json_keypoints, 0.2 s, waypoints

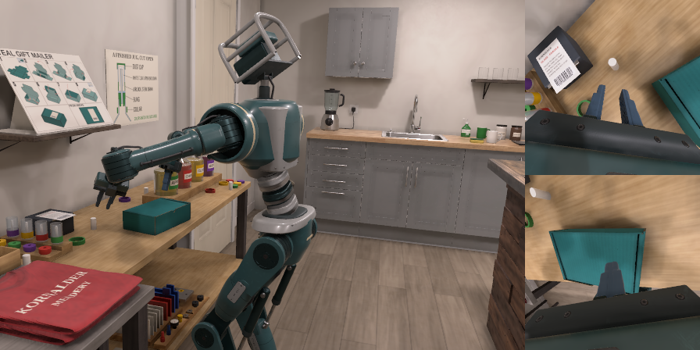R 496 -83 132, 3 35 -94, 19 -92 -34, 0. L 565 193 117, 52 -9 -85, -65 -69 -32, 26. Base. Camera -598 1403 574, 40 -89 -20, -91 -41 4
{"right": {"points": [492.4, -124.7, 244.2, 493.8, -73.9, 135.0, 497.6, -92.3, 128.3]}, "left": {"points": [501.9, 204.1, 218.3, 549.9, 177.0, 109.2, 579.7, 208.7, 124.1]}, "base": [0.0, 0.0, 0.000]}

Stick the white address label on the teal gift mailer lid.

{"right": {"points": [498.7, -144.5, 244.6, 507.4, -90.2, 137.5, 507.7, -109.1, 129.9]}, "left": {"points": [498.0, 220.4, 200.5, 569.6, 213.3, 101.7, 598.1, 233.6, 131.6]}, "base": [-0.4, -0.2, 0.001]}
